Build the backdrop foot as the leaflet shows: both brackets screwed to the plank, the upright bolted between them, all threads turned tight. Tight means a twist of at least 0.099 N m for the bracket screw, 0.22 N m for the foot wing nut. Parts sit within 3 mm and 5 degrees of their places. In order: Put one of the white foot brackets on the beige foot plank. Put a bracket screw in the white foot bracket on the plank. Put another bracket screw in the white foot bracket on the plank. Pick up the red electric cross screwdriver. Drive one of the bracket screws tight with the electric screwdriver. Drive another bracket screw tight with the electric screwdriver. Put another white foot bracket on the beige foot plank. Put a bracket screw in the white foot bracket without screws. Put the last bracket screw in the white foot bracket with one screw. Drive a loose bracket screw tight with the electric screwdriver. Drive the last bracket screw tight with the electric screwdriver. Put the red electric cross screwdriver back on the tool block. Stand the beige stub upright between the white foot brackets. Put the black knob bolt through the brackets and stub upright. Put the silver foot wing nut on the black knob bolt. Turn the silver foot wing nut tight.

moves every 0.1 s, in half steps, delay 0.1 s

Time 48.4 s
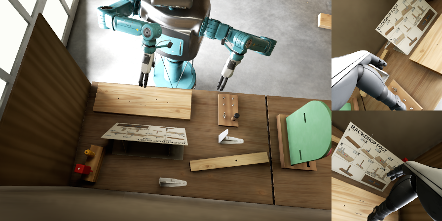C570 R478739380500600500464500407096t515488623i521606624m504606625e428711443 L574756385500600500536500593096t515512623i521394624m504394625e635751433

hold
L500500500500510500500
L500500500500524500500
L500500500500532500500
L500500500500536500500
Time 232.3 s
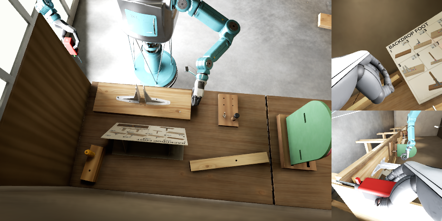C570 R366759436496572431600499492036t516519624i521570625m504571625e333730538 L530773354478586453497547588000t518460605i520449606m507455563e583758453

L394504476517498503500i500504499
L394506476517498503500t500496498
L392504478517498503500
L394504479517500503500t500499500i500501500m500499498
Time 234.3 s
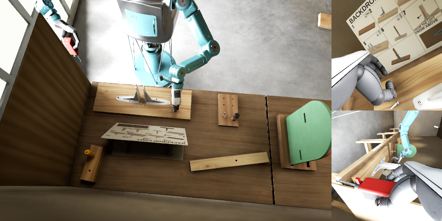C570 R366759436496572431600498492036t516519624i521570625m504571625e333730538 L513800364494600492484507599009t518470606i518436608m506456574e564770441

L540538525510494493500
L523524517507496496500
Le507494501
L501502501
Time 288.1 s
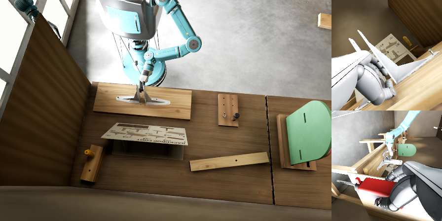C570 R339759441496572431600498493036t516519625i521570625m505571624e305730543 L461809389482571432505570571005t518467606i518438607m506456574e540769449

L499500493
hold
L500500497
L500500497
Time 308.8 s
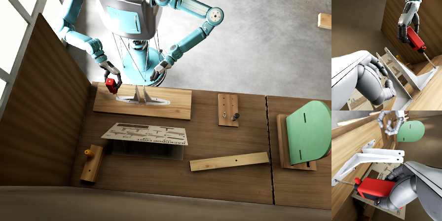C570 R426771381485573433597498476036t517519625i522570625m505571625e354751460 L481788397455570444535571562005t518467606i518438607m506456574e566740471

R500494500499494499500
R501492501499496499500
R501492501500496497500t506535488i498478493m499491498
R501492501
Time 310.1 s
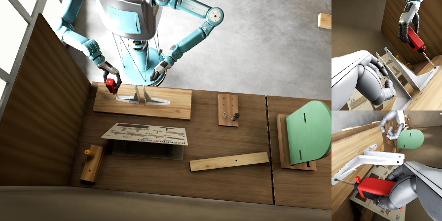C570 R426771381491573432599499486036t519520625i521570626m504571626e353750460 L480788396455570444535571562005t518467606i518438607m506456574e566740471

R500496503499492499500t503534489
R500498503500492497500
R497506503501492499500t499533489m501492497
R499502501
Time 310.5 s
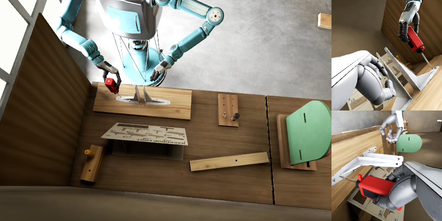C570 R426771381496572431600498492035t522520625i519571626m503570626e352750460 L481788397455570444534571561005t518467606i518438607m506456574e566740471

R500496500
Rt497533489
hold
hold
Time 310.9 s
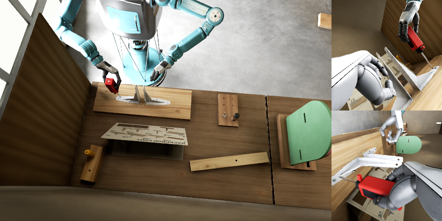C570 R426770381497572431600497493035t520520625i519571626m504570625e352750460 L481788397455570444534571562005t518467606i518438607m506456574e566740471

hold
hold
R500500503t498533489i501477492
hold
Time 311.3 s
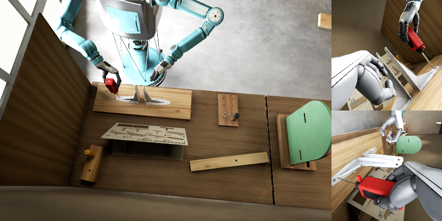C570 R426770381497572431600497493035t518520625i520571626m504570626e352750460 L481788397455570444534571562005t518467606i518438607m506456574e566740471

hold
R501498501
hold
hold
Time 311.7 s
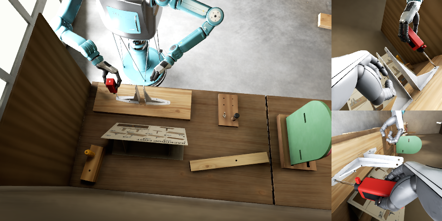C570 R426771381497572431600497493036t515520624i522570625m504572626e352750460 L481788397455570444535571562005t518467606i518438607m506456574e566740471

R501500501500506500500m500489497
R501502501500512500500
R503500500500514500500
R501500499500516500500
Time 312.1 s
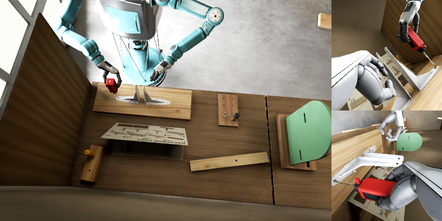C570 R426771381493572431599497488036t515520624i522570625m504572626e352751460 L481788397455570444535571562005t518467606i518438607m506456574e566740471

R501500501501516501500
R501500501500514500500
R500500500500514500500
R501500499500514500500
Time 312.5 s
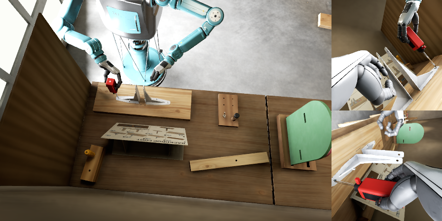C570 R426771381486572432597497477036t514520624i522570625m504572626e354751460 L481788397455570444534571562005t518467606i518438607m506456574e566740471

R503500500500512500500
R501500501500510500500
R500498500500508500500t504533490m500488496
R501498499500508500500
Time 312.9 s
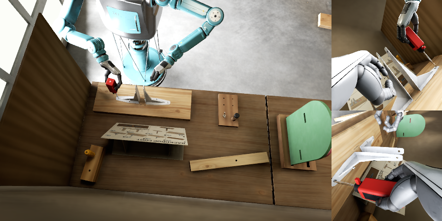C570 R426771381480573434595497468036t514520624i522570625m504572626e356752459 L481788397455570444534571562005t518467606i518438607m506456574e566740471

R503496500500510500500
R501496501499510501500
R501496501
R500496500
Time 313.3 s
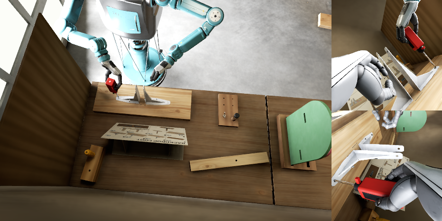C570 R426771381475572435593498462036t515520625i522570625m504571626e357752459 L481788397455570444534571562005t518467606i518438607m506456574e566740471

R500496500
hold
hold
R500492500 L511500483500490500500
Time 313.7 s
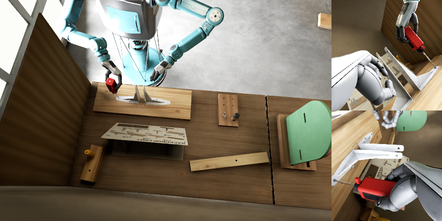C570 R426771381475572435593498462036t515520625i522570625m504571625e358752459 L481788397455570444535571562005t518467606i518438607m506456574e566740471

R501482501 L524500465500478500500
R506462500500498500500 L529500453500472500500
R514444497500492500500 L532498450500470500500
R541448490501480501500 L532498450500468500500
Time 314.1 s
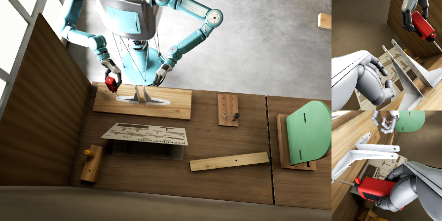C570 R428763381477572435593498465036t515520625i522570625m504571625e359747457 L487788387466570437522571567005t518467606i518438607m506456574e565742469

R566462484501470501500 L532500450500466500500
R575482481500466500500 L534502449500466500500
R568500483499468499500e544478490 L532500450500468500500e483512472
R541522490499480499500e521484496 L524498459500474500500
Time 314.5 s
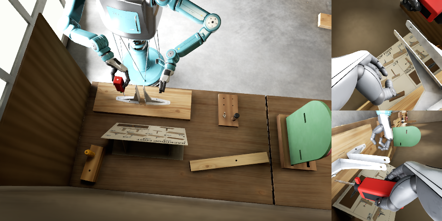C570 R441759377490573432599498484036t515520625i522570625m504571625e367743455 L494788377480570432507571570005t518467606i518438607m506456574e563745465

R511534497e504504499 L518498470499482499500
R499526501e496510501 L510500484499490499500
hold
L500498500500498500500
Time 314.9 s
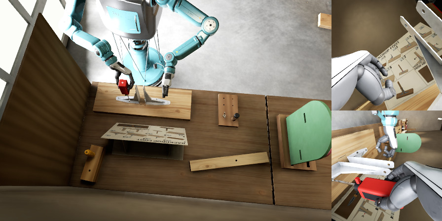C570 R445764376495572431599498490036t515520625i522570625m504571625e369742454 L497788372488570429499571570005t518467606i518438607m506456574e560746461

hold
R500500500
hold
hold
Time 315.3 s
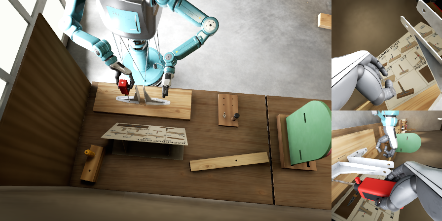C570 R445764376495572431599498490036t515520625i522570625m504571625e369742454 L497788372489570430499571571005t518467606i518438607m506456574e560746461

R497506503
R497512503497500497500
R497512500
R499508499
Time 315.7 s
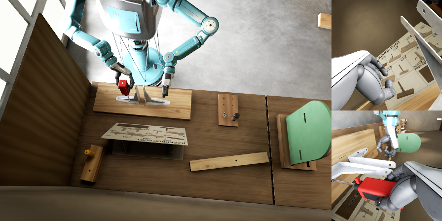C570 R444767376495571430599496490036t515520625i522570625m504571625e368744455 L497788372489570430499571571005t518467606i518438607m506456574e560746461

R500504500
R501502499
R501502499
hold
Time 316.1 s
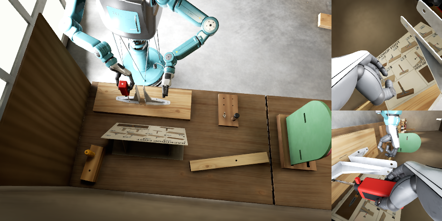C570 R444767376495571430599497490036t515520625i522570625m504571625e368745455 L497788372489570429499571571005t518467606i518438607m506456574e560746461

R501502501
hold
R501502501t504533489i498479493
R499504501
hold
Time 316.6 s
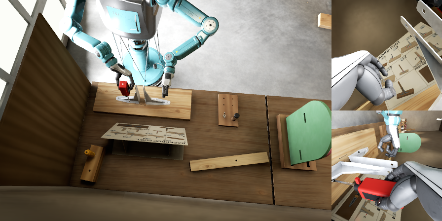C570 R444768376495571430599497490036t515520624i521570625m504571625e368745455 L497788372489570429499571571005t518467606i518438607m506456574e560746461

hold
hold
R501508499
R501510499500500500500
R500512500
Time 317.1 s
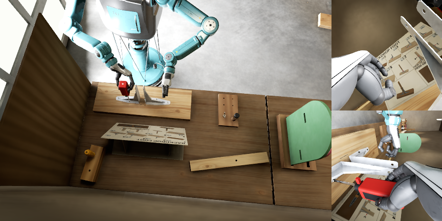C570 R444768376495571430599497490036t514520624i520570625m504571625e368745455 L497787372489570429499571571005t518467606i518438607m506456574e560746461

hold
hold
hold
hold
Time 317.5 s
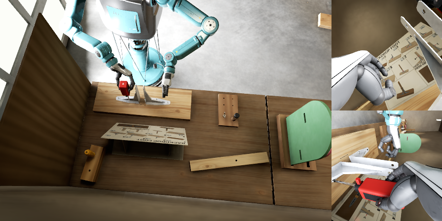C570 R445768376496571430599496490036t513520624i520570625m504571625e368745455 L497787372489570429499571570005t518467606i518438607m506456574e560746461

hold
R499510499
hold
hold
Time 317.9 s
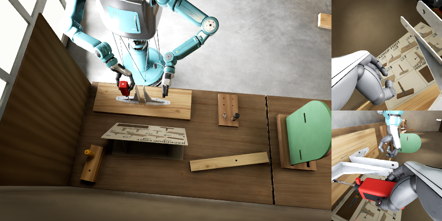C570 R445769376496571430599496490036t514520624i520570625m504571625e368746455 L497787372489570429499571570005t518467606i518438607m506456574e560746461

Rt507533490m501488496
R497510497
hold
hold
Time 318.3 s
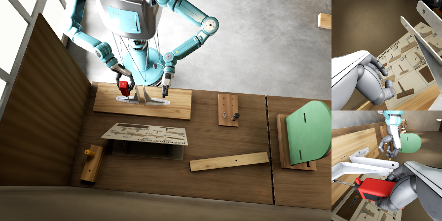C570 R445769376496571430599497490036t514520624i520570625m504571625e368746455 L497787372489570429499571570005t518467606i518438607m506456574e560746461

hold
hold
hold
R499510499
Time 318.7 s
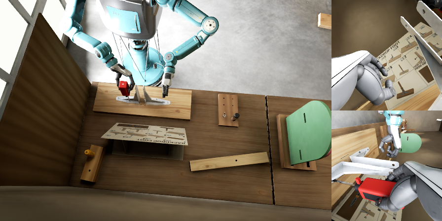C570 R444769376495571430599497490036t514520624i520570625m504571625e368746455 L497787372489570429499571570005t518467606i518438607m506456574e560746461

hold
hold
hold
hold
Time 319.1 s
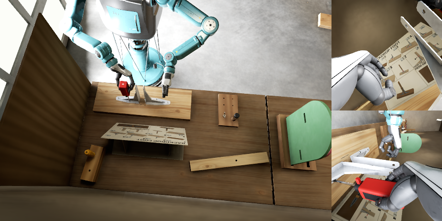C570 R444769376495571430599497490036t514520624i520570625m504571625e368746455 L497787372489570429499571570005t518467606i518438607m506456574e560746461

hold
hold
R500508497
hold
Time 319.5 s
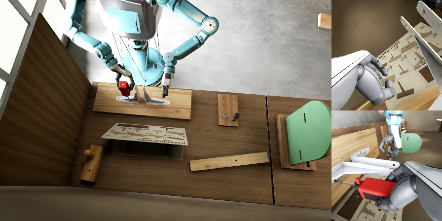C570 R444769376495571430599497490036t515520624i520570625m504571625e368746455 L497787372489570429499571570005t518467606i518438607m506456574e560746461

R500508500
hold
R499508499
hold
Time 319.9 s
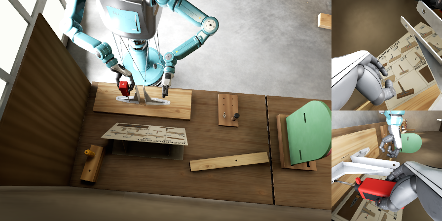C570 R444770376495571430599497490036t515520624i520570625m504571625e368746455 L497787372489570429499571570005t518467606i518438607m506456574e560746461

hold
hold
hold
hold
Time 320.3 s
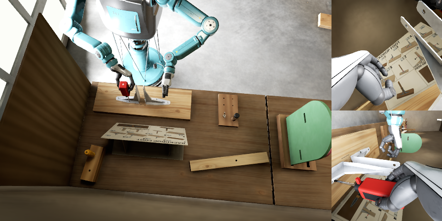C570 R444770376495571430599497490036t515520624i520570625m504571625e368746455 L497787372489570429499571570005t518467606i518438607m506456574e560746461

hold
hold
hold
hold
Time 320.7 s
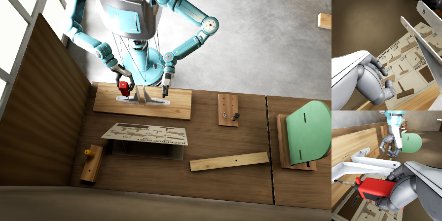C570 R444770376495571430599497490036t515520624i520570625m504571625e368746455 L497787372489570429499571570005t518467606i518438607m506456574e560746461

R501506499
hold
R499506499
R499506499
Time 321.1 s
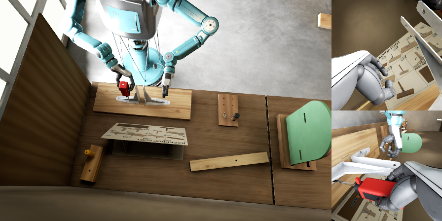C570 R445770376495571430599497490036t515520624i520570625m504571625e368746455 L497787372489570429499571570005t518467606i518438607m506456574e560746461

hold
hold
hold
R500508500
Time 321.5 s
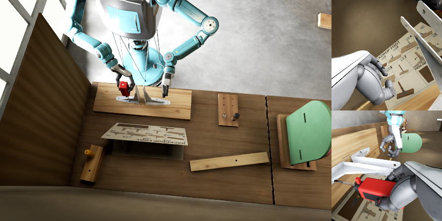C570 R444770376495571430599497490036t515520624i520570625m504571625e368746455 L497787372489570429499571570005t518467606i518438607m506456574e560746461

hold
hold
hold
hold
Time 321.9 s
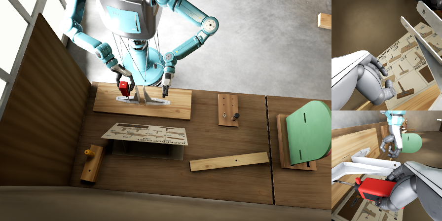C570 R444770376495571430599497490036t515520624i520570625m504571625e368746455 L497787372489570429499571570005t518467606i518438607m506456574e560746461

hold
hold
R500508497
hold
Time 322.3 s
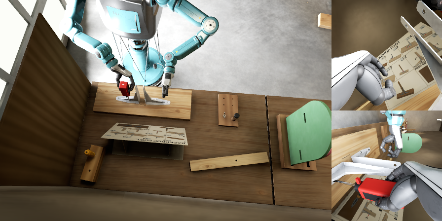C570 R444771376495571430599497490036t515520624i520570625m504571625e368747455 L497787372489570429499571570005t518467606i518438607m506456574e560746461

hold
hold
hold
hold
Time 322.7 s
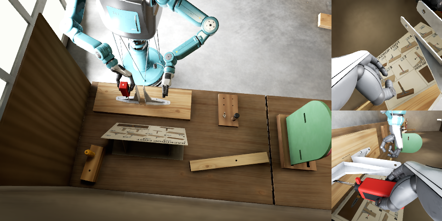C570 R444771376495571430599497490036t515520624i520570625m504571625e368747455 L497787372489570429499571570005t518467606i518438607m506456574e560746461

hold
R499506499
hold
hold
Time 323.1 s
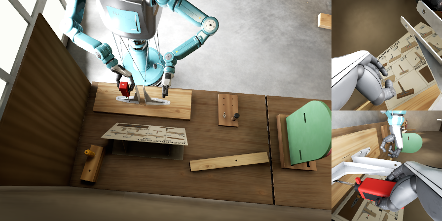C570 R444771376495571430599497490036t515520624i520570625m504571625e368747455 L497787372489570429499571570005t518467606i518438607m506456574e560746461

R500508500
hold
hold
Rm500488495
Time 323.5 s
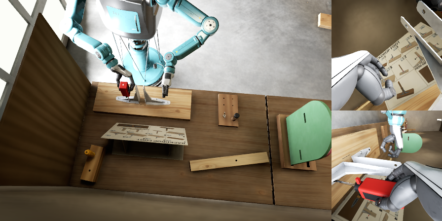C570 R444771376495571430599497490036t515520624i520570625m504571625e368747455 L497787372489570429499571570005t518467606i518438607m506456574e560746461

hold
hold
hold
hold
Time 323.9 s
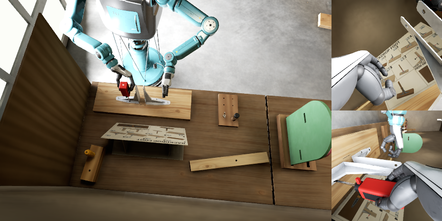C570 R444771376495571430599497490036t515520624i520570625m504571625e368747455 L497787372489570429499571570005t518467606i518438607m506456574e560746461

R500506497
hold
R500506500
R500506500
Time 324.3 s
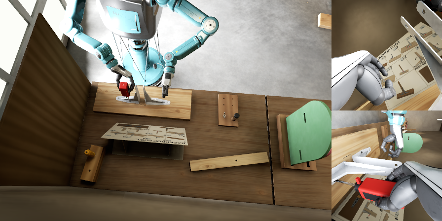C570 R444771376495571430599497490036t515520624i520570625m504571625e368747455 L497787372489570429499571570005t518467606i518438607m506456574e560746461

hold
hold
R501508499
hold
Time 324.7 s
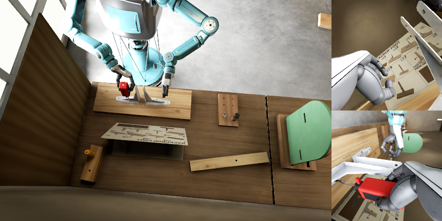C570 R444772376495571430599497490036t515520624i520570625m504571625e368747455 L497787372489570429499571570005t518467606i518438607m506456574e560746461

hold
hold
hold
hold
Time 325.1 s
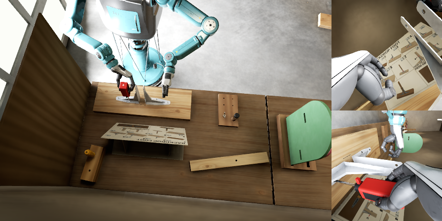C570 R444772376495571430599497490036t515520624i520570625m504571625e368747455 L497787372489570429499571570005t518467606i518438607m506456574e560746461

R499508499
hold
hold
hold
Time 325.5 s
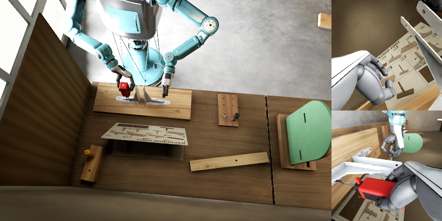C570 R444772376495571430599497490036t515520624i520570625m504571625e368747455 L497787372489570429499571570005t518467606i518438607m506456574e560746461

hold
hold
hold
R499506499
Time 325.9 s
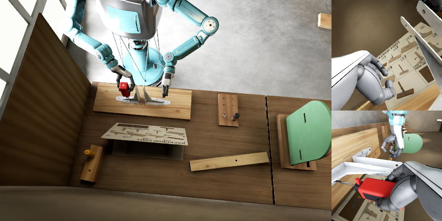C570 R444772376496571430600497491036t514519624i520569625m504571625e368747455 L497787372489570429499571570005t518467606i518438607m506456574e560746461

hold
R499508499
hold
Rt509534489i500481494
